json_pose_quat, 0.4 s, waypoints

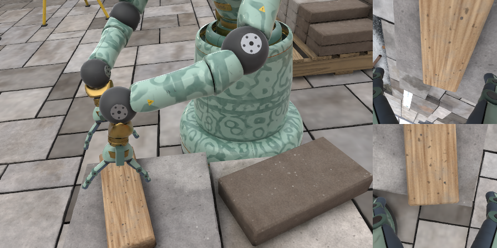R 521 12 379, 22 36 -90, 90 -43 5, 83, tips 0 -62 89, 0 61 89. L 585 146 393, 31 5 -95, -87 41 -26, 83, tips 0 62 89, 0 -61 90. Camera 703 532 829, -49 -61 -62, -73 68 -8
{"right": {"position": [0.521, 0.012, 0.379], "rotation": [0.094, -0.821, -0.527, -0.197], "gripper": 0.083, "thumb": [0.000, -0.062, 0.089], "index": [0.000, 0.061, 0.089]}, "left": {"position": [0.585, 0.146, 0.393], "rotation": [0.144, -0.537, 0.828, -0.066], "gripper": 0.083, "thumb": [0.000, 0.062, 0.089], "index": [0.000, -0.061, 0.090]}}

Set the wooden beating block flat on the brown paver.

{"right": {"position": [0.521, 0.014, 0.359], "rotation": [0.076, -0.826, -0.531, -0.169]}, "left": {"position": [0.585, 0.148, 0.363], "rotation": [0.134, -0.537, 0.831, -0.048], "thumb": [0.000, 0.061, 0.089], "index": [0.000, -0.062, 0.089]}}
